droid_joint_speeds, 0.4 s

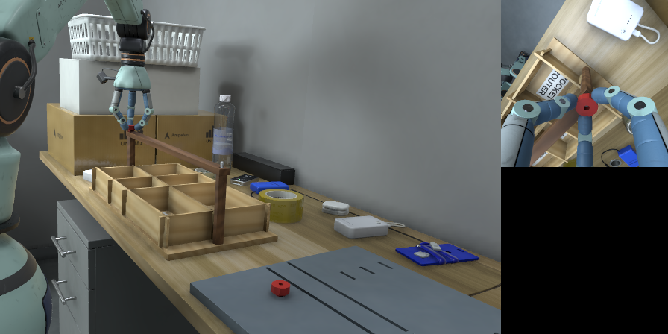R joints -56 42 64 -9 69 48, 342 512 171, -1 0 -100, 98 18 -1, 21, tips 0 -18 146, 22 6 147, -13 8 145. Torso joints 199. Base. Camera -61 -661 325, 54 82 -20, 84 -54 6

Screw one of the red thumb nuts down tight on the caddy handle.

[0.00, 0.00, -0.01, -0.01, 0.00, -1.38, 0.72, 0.000, -0.023, 0.004, 0.012, 0.021, 0.001, -0.029, 0.014, 0.005, 0.000, 0.000, 0.000, 0.000]
